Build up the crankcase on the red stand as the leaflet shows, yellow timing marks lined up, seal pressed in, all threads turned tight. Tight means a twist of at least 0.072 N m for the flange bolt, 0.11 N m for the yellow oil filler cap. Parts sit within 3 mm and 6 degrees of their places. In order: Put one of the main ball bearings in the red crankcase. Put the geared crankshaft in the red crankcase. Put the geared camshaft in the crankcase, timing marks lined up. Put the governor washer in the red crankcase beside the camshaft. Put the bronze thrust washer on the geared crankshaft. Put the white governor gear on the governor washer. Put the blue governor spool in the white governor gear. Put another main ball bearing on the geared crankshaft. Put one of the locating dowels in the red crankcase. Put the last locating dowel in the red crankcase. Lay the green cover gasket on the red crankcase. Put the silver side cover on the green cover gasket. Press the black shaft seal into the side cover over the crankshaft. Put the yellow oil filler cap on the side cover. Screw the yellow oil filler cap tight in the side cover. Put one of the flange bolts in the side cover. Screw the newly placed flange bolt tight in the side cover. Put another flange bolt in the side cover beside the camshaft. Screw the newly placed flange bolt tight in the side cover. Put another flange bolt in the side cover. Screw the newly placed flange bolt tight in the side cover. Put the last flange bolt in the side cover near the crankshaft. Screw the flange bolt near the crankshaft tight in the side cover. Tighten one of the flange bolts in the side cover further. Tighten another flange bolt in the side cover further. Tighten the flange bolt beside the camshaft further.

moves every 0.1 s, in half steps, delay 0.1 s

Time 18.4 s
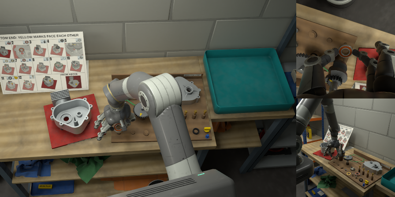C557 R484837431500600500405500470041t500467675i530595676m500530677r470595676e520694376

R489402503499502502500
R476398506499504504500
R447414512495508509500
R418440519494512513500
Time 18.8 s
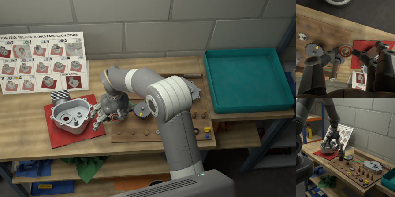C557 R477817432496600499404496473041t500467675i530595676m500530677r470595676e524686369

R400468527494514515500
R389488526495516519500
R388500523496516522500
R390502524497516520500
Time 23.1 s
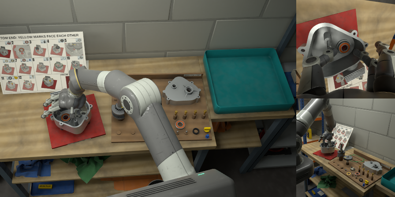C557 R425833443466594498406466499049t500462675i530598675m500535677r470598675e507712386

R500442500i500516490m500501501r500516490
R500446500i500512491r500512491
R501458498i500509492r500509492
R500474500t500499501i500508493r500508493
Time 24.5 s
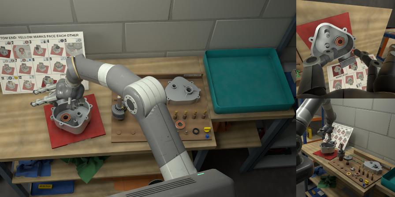C557 R426815443466594498406466499045t500465676i530624657m500533678r470624657e510704381

R531432502500500494500t500506500m500495500
R558438508501500490500t500504499i500499501m500494499r500499501
R586452513500500485500t500503500i500501500m500497500r500501500
R602472515498502483500t500505499i500499501m500493498r500499501
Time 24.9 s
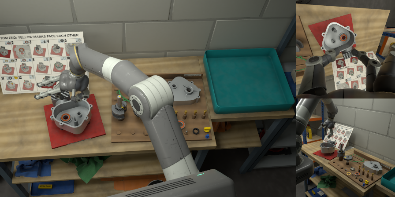C557 R438802445473596499404473499034t500470676i530625657m500527678r470625657e515696376

R607490517499502481500t500501500i500500499m500501500r500500499e519476482
R610500515499500479500m500501500
R608502513499500479500i500504497m500503501r500504497
R610500515501502480500t500499500
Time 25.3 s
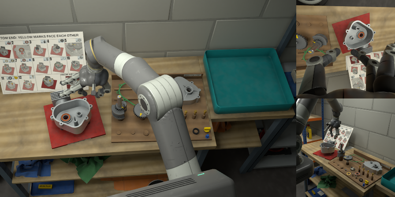C557 R462800448486599500401486500032t500471676i530621660m500527678r470621660e520691373

R603502516501502482500i500504497r500504497
R588502512498500483500i500501499r500501499
R572504509500500485500
R544514506501500490500
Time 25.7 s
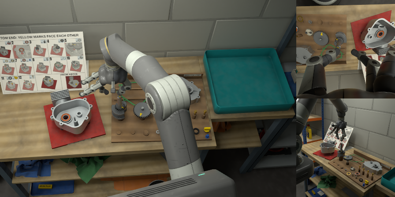C557 R482801451497600500400497500033t500471676i530623658m500527678r470623658e524689372

R518522503i500502498r500502498
R504516501
hold
hold
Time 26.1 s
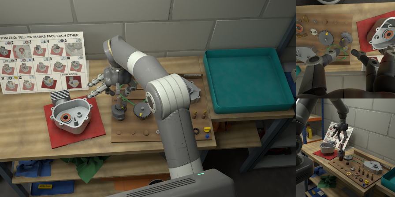C557 R484804452500600500400500500033t500471676i530622659m500527678r470622659e524689373

R500500500
hold
hold
hold
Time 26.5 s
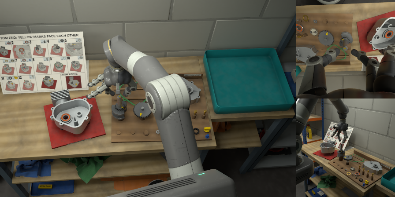C557 R484804452500600500400500500033t500471676i530622659m500527678r470622659e524690373

R500518500
R500536500498502499500
R500542500
R500536500
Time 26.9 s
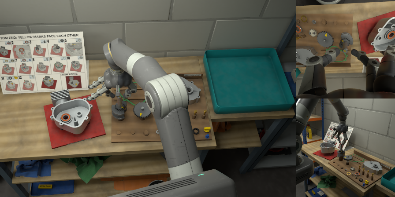C557 R484810452500600499400500501033t500471676i530622659m500527678r470622659e523692375

R501532498
R500526500
R500516500
hold
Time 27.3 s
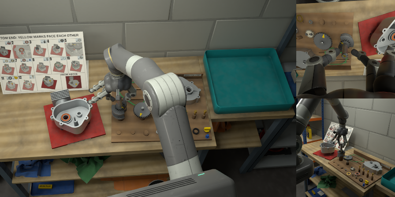C557 R484816452500600499400500501033t500471676i530622659m500527678r470622659e522694377

hold
hold
hold
Rt500505500m500495500r500502498
hold
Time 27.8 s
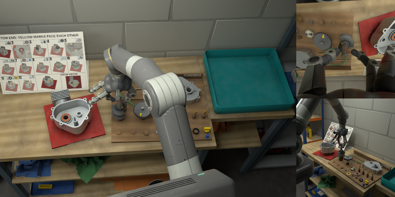C557 R484816452500600499400500501031t500472676i530622659m500526678r470622659e522694377

Rm500495500
Rt500504500m500495500r500503497
Rt500504500m500495500
Rt500504500m500495500
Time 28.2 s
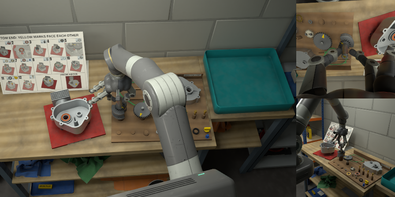C557 R484816452500600499400500501020t500477676i530622659m500520678r470621660e522694377

Rt500499500m500495500
R500500500i500502498m500495500
Rt500506498m500492497r500503497
Rt500519493i500499501m500476488r500500499
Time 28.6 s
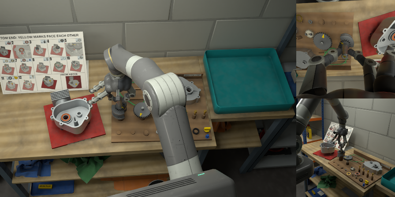C557 R484816452500600499400500501016t500477676i530622660m500516678r470621661e522694377

Rt500529487i500496503m500462477r500497503
Rt500531485i500493506m500458473r500494504
Rt500531485i500492506m500457473r500494504
Rt500530485i500492506r500493505
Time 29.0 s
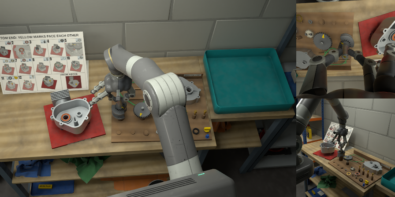C557 R484816452500600499400500501012t500480675i530615665m500515677r470613666e522694377

Ri500492505r500492505
Ri500493504r500492505
Ri500494504r500493504
Ri500493504r500493504
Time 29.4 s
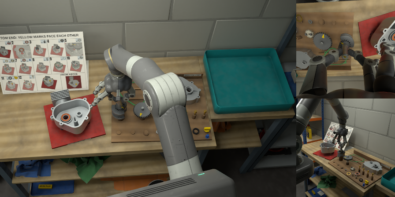C557 R484816452500600499400500501012t500480675i530606671m500515677r470604672e522694377

R500496500
R500490500i500497501r500496502
R500482500i500498501r500497501
R500472500i500497501
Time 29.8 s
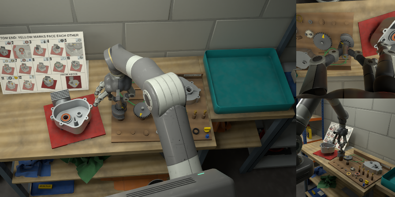C557 R484815452500600499400500501012t500480675i530600674m500515677r470598675e522694377

R500460500i500496502r500497501
R500448500
R502446501i500497501r500498501
R502454499501500498500
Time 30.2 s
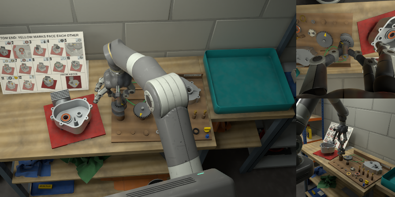C557 R484807452500600500400500501012t500480675i530596676m500515677r470596676e523691374

R501468498
hold
hold
hold
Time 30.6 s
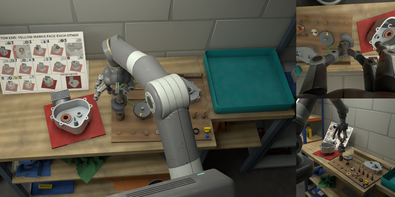C557 R484803452501600500400501501012t500480675i530595676m500515677r470595676e523690373

hold
hold
hold
R501490498
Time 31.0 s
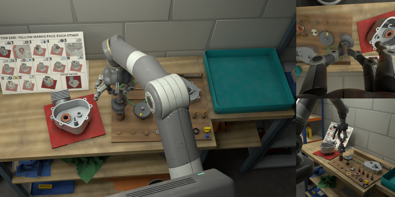C557 R484803452501600500400501501012t500480675i530595676m500515677r470595676e523690373

hold
hold
hold
R502494499
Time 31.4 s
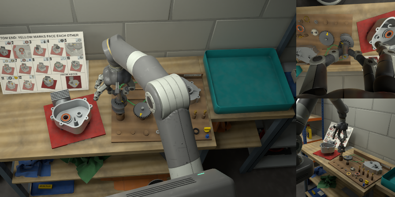C557 R484803452501600500400501501012t500480675i530595676m500515677r470595676e523690373

R502490499
R501470498
R499446498500498500500
R490424497500494500500
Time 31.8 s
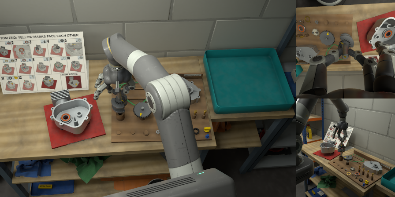C557 R484798452501600500400501500012t500480675i530595676m500515677r470595676e524688371

R478412496500490500500
R444416491500476500500
R412432487499460502500
R388460484498450501500
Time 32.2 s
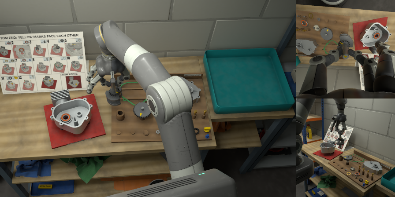C557 R473782450500600500402500482012t500480675i530595676m500515678r470595676e522687368

R380482484498446499500
R380494484498446499500
R381494482499446502500
R381494482499446502500
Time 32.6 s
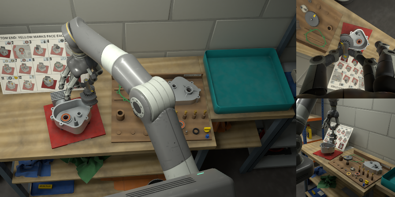C557 R446781446500600498418499443012t500480675i530595676m500515678r470595676e510697374

R387496482499448502500
R402504486499456502500
R424510490499466502500
R460520495501480502500
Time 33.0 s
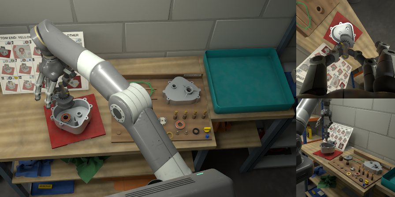C557 R424783443501600497442498419012t500480675i530595676m500515678r470595676e496712378

R488524497502494501500
R502512499
hold
R502490499
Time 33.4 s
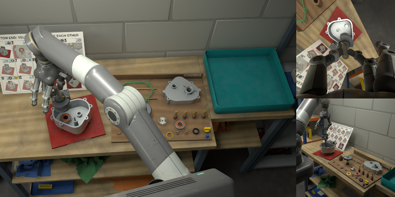C557 R422788443501600497444498417012t500480675i530595676m500515678r470595676e495714378

Rm500456472
hold
hold
hold
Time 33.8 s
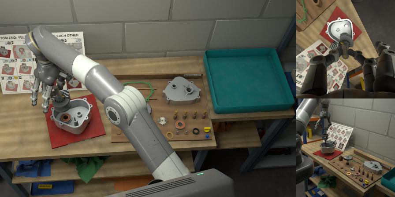C557 R423788443501600497444498417012t500480675i530595676m500515678r470595676e495713378

hold
hold
hold
R504492499
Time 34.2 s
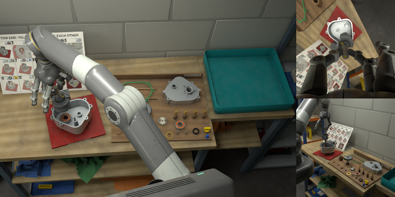C557 R423788443501600497444498417012t500480675i530595676m500515678r470595676e495713378

hold
R502490499
hold
hold
